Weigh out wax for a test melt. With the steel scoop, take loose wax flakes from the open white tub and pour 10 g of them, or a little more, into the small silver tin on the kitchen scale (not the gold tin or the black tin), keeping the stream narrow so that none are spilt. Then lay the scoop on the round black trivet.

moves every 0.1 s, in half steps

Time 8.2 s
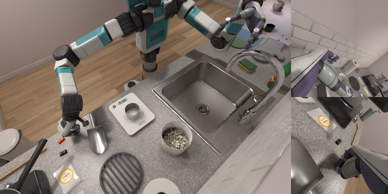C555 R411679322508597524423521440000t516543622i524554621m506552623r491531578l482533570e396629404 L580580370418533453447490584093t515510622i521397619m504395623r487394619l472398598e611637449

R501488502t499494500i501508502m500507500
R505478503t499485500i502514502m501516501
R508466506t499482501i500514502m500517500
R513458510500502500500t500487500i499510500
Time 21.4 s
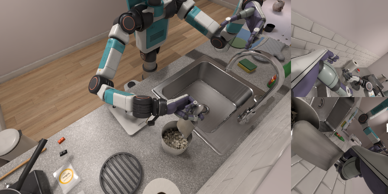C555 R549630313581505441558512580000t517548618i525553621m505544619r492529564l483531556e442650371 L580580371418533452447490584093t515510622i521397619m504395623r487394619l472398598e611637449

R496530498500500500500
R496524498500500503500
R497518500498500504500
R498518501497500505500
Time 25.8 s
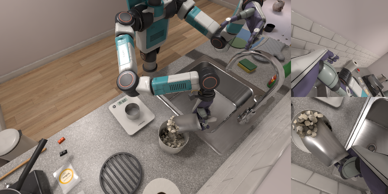C555 R562657316529551419476586546000t517551617i525554621m505542617r492529564l483531556e483630357 L580580370418533453447490584093t515510622i521397619m504395623r487394619l472398598e611637449

R503508497499508527500
R504506499504508520500e539482503
R507500499512508511500e530474501
R507494499518510503500
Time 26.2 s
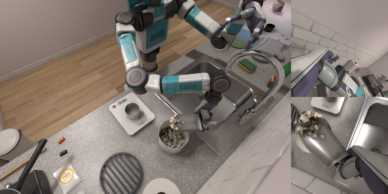C555 R563659315514558419464579550000t517551617i525554621m505542617r492529564l483531556e492626358 L580580370418533453447490584093t515510622i521397619m504395623r487394619l472398598e611637449

R507494499516508500500m499496498
R506494500512506498500
hold
R500498500i493476488m499497499
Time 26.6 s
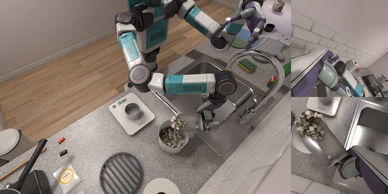C555 R564658315511564424467574559000t517551617i525554621m506542617r492529564l483531556e495624358 L580580370418533453447490584093t515510622i521397619m504395623r487394619l472398598e611637449

hold
Rt508530476i493478489m499492495
hold
Ri493477489m499494496
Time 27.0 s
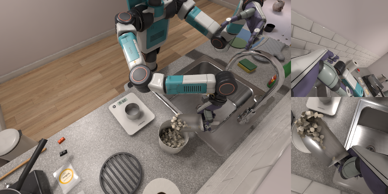C555 R564658315511564424467574559000t516552617i525553621m505541617r492529564l483531556e495624358 L580580370418533453447490584093t515510622i521397619m504395623r487394619l472398598e611637449

Rm499493496 L497498503
R498498501m499493495
R500498500i493477488
R501498502t509530476
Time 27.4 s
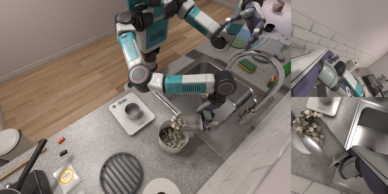C555 R563658315511564424467574559000t516552617i525553621m505541617r492529564l483531556e495624358 L580580370418533453447490584093t515510622i521397619m504395623r487394619l472398598e611637449

R501498502
Ri493477489
hold
R496498501
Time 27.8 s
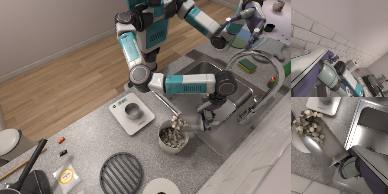C555 R564658315511564424467574558000t516552617i525553621m505541617r492529564l483531556e495624358 L580580370418533453447490584093t515510622i521397619m504395623r487394619l472398598e611637449

hold
R498498501
hold
Rm499493495
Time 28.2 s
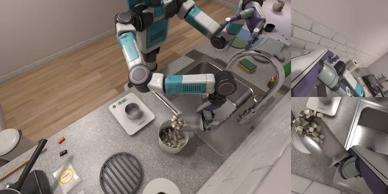C555 R563658315511564424468574559000t516552617i525552621m505541617r492529564l483531556e495624358 L580580370418533453447490584093t515510622i521397619m504395623r487394619l472398598e611637449

hold
R500496503502500499500
R500492503500500497500
R498486501500502494500
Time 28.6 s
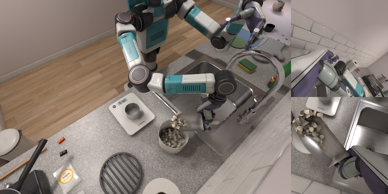C555 R564658315512564424468575559000t516552617i525552621m505540617r492529564l483531556e495624358 L580580370418533453447490584093t515510622i521397619m504395623r487394619l472398598e611637449

R497480503501502492500t510530476e485488494
R494476508501502489500e474480491
R486472512501502489500e465482490
R476474515501504489500
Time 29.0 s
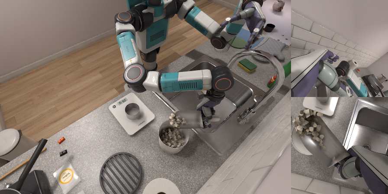C555 R562653316515564424475576560000t516552617i525553621m505540617r492529564l483531556e489621356 L580580370418533453447490584093t515510622i521397619m504395623r487394619l472398598e611637449

R465480521502504490500i492477488
R454488526502506493500e440490490
R443494529500506494500m499492495e433488491
R440498532500506497500e432498497
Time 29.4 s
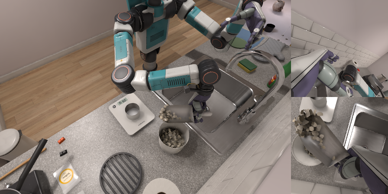C555 R552650322517563424483578561000t516552617i525553621m505540617r492529564l483531556e476620354 L580580370418533453447490584093t515510622i521397619m504395623r487394619l472398598e611637449

R437502534502508499500
R436506533502508499500
R435512531502508499500m499492494
R436514530502508499500
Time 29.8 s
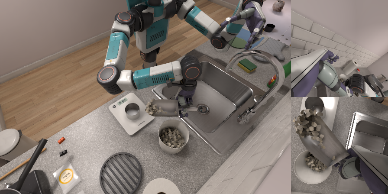C555 R540651328514563424487578562000t516552617i525553621m505540617r492529564l483531556e462621355 L580580370418533453447490584093t515510622i521397619m504395623r487394619l472398598e611637449

R445518528502508496500
R451522525502506496500 L500498503
R453524521502506496500
R454526517502508496500
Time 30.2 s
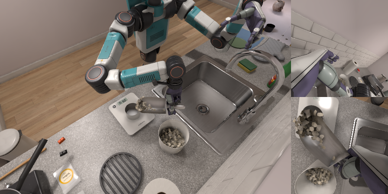C555 R527657335512563423494578563000t516552617i525552621m505540617r492529564l483531556e449623358 L580580370418533453447490584093t515510622i521397619m504395623r487394619l472398598e611637449

R459528516503506497500
R467526517502504499500
R475524513500504497500 L500498503
R482522510
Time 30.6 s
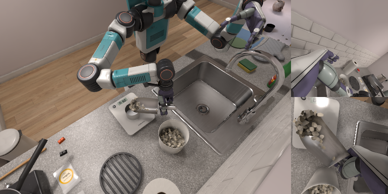C555 R519663338510563423499577564000t516552617i525552621m505540617r492529564l483531556e440623361 L580580370418533453447490584093t515510622i521397619m504395623r487394619l472398598e611637449

R486518509
R492512506501500502500
R495508504m499492494
R498504501
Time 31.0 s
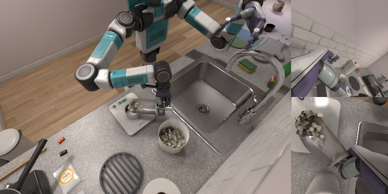C555 R517666339510564424499577564000t516552617i525552621m505540617r492529564l483531556e437624362 L580580370418533453447490584093t515510622i521397619m504395623r487394619l472398598e611637449

hold
hold
Rt511529476
R500496503500500497500
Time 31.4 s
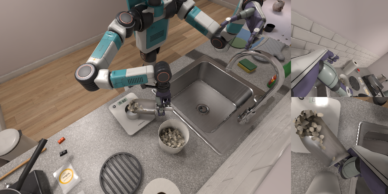C555 R517666339510564424499577564000t516552617i525552621m505540617r492529564l483531556e437624362 L580580370418533453447490584093t515510622i521397619m504395623r487394619l472398598e611637449

R500492506500500494500
R498488507502500490500i492476487
R498482510503502485500 L498498504
R497480513502500480500
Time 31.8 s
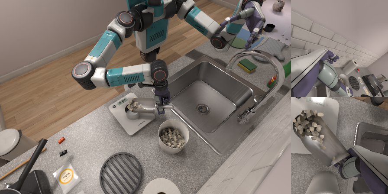C555 R517664340514564424505576565000t516552616i525552620m505540617r492529564l483531556e433623364 L579580370418533453447490584093t515510622i521397619m504395623r487394619l472398598e611637449

R499480508503500479500i493477488 L502500499
R500478506503500479500 L500500500
R497478503505498478500
R496478501505498478500t511529477
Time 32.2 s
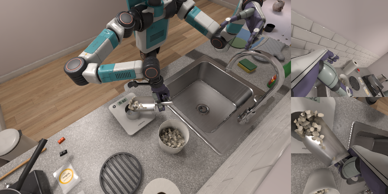C555 R517660342526562426518572567000t516552616i524553621m505540617r492529563l483531556e425619368 L580580370418533453447490584093t515510622i521397619m504395623r487394619l472398598e611637449

R493478501505500481500
R491482502503498482500
R491484502504498483500
R491486502504498483500
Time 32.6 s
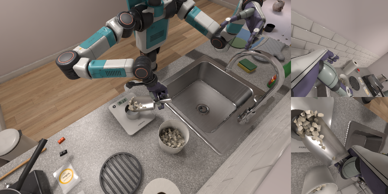C555 R516656342535560428527567569000t516552616i524553621m505540617r492529563l483531556e417614373 L580580370418533453447490584093t515510622i521397619m504395623r487394619l472398598e611637449

R493486501503498485500
R493486501504498486500 L501498502
R493486501504498486500
R492486499503498487500
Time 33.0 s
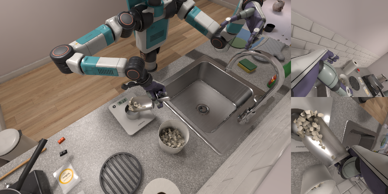C555 R515653342543557430534561571000t516552616i524553621m505540617r492529563l483531556e412610378 L580580370418533453447490584093t515510622i521397619m504395623r487394619l472398598e611637449

R490486501503498487500
R491486502504498486500
R493486504504498486500
R491484502504498486500
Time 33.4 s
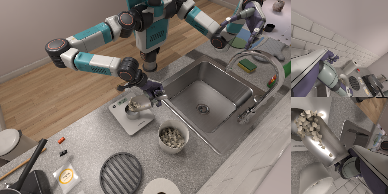C555 R513650342550554432539556573000t516552616i524553621m505540617r492529563l483531556e407606383 L580580370418533453447490584093t515510622i521397619m504395623r487394619l472398598e611637449

R490484501504498486500
R490486501503498485500
R490486501503496485500
R488484502503496487500
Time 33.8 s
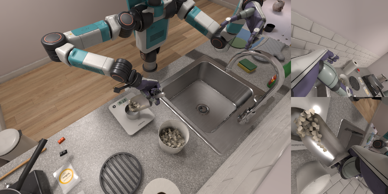C555 R511646342557549435544549576000t516552616i524553621m505540617r492529563l483531556e403602388 L580580370418533453447490584093t515510622i521397619m504395623r487394619l472398598e611637449

R490484501503498487500m499491494
R490486501503498487500
R487488500504496486500
R487488500504496486500
